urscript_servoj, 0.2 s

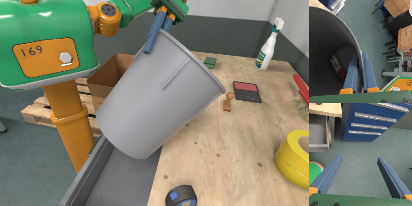R joints 81 127 -35 140 -55 73 -14, 270 -268 1201, 65 15 -75, 52 -81 29, 80. L joints 53 109 -25 118 -34 71 17, 303 200 1222, 39 -65 -65, -20 -75 63, 7. Torso joints 881. Camera 634 4 1372, -67 42 -61, 52 85 2
servoj([1.4142, 2.2159, -0.6065, 2.4384, -0.9623, 1.2791, -0.2455]) # right
rq_move(0) # right
servoj([0.9277, 1.9089, -0.4295, 2.0573, -0.5939, 1.2369, 0.2925]) # left
rq_move(232) # left
set_torso([0.881])

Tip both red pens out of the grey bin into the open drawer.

servoj([1.4175, 2.2189, -0.6088, 2.4408, -0.9626, 1.2780, -0.2463]) # right
servoj([1.1019, 2.0206, -0.7317, 2.1643, -0.4500, 1.1371, 0.1956]) # left
rq_move(255) # left
